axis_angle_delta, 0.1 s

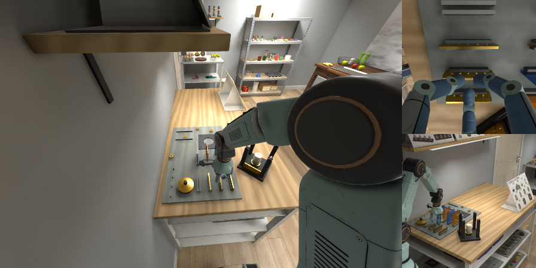R 398 84 74, 1 0 -100, 86 -52 1, 15, tips 0 -16 146, 14 8 147, -13 7 147. Base. Head -5 41. Camera 57 203 657, 75 -6 -66, -8 -100 0

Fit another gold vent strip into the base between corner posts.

position: 0.0 0.0 -2.2; rotation: 0.14 -0.97 -0.19 0.2; gripper: 0.6; thumb: 0.0 0.4 0.0; index: -0.4 -0.3 0.0; middle: 0.5 -0.3 0.0
base: 0.0 0.0 0.0
